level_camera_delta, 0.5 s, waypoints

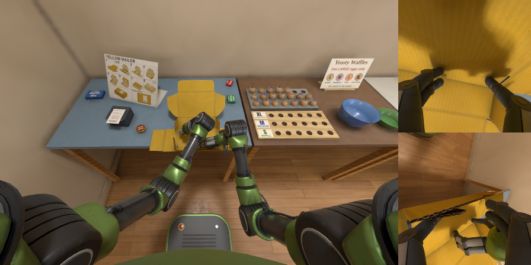R 37 697 399, -73 68 6, -67 -69 -29, 76, tips 0 -47 145, 12 46 147, -12 46 146. L -50 732 518, -2 89 45, -99 5 -16, 76, tips 0 47 146, 12 -46 147, -12 -46 147. Base. Camera 1575, 0 82 57, 100 0 0

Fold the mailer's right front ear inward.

R550482539490547508501t500500500i500500500m500500500 L499515499498500499499t500499501i500500501m500500500 B500500500
